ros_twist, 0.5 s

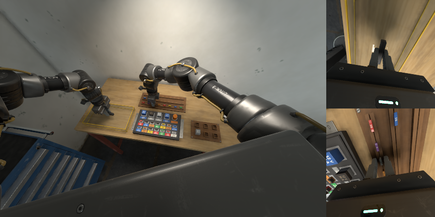R 613 -66 1, 0 0 -100, 92 -39 0, 20. L 583 249 35, 0 0 -100, 92 -39 0, 13. Base. Head -14 56. Camera 120 -17 660, 54 -14 -83, -24 -97 0

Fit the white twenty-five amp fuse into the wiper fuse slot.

right_twist: {linear: {x: 0.000, y: -0.001, z: -0.001}, angular: {x: 0.00, y: 0.00, z: 0.00}}
right_gripper: {position: 0.000}
left_twist: {linear: {x: 0.000, y: 0.000, z: 0.000}, angular: {x: 0.00, y: 0.00, z: 0.00}}
left_gripper: {position: 0.000}
cmd_vel: {linear: {x: 0.000, y: 0.000}, angular: {z: 0.000}}
head: {pan: 0.00, tilt: 0.00}
